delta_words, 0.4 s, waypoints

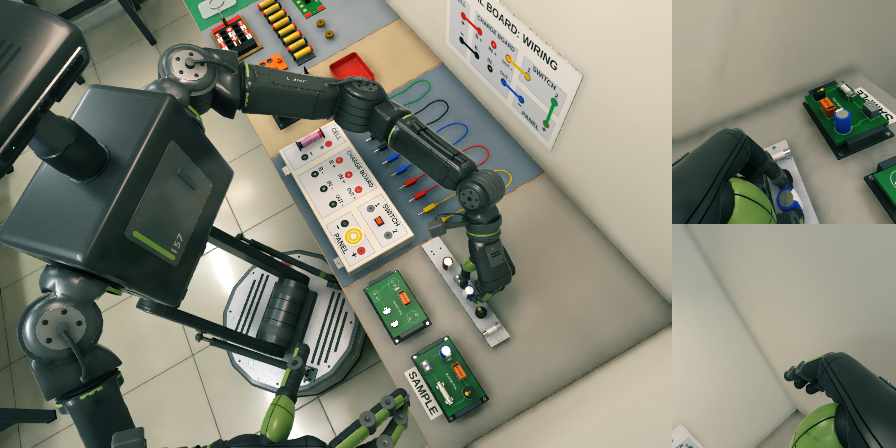R -84 471 44, 46 39 80, 89 -13 -44, 96, tips 15 -12 123, 21 106 124, 4 106 125, -13 107 122, -28 104 102. L 93 891 241, -30 94 -15, -48 -1 88, 7, tips 15 -30 124, 16 -61 126, 6 -44 68, -10 -40 60, -21 -39 54. Camera 1749, -18 89 41, 98 20 0

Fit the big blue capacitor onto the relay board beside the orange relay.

R away 1 tipaway 0 L left 18 up 11 away 5 tipnear 1 ccw 17 tipright 1 close 7t502481494i503519494m500500496r500499497l500499498
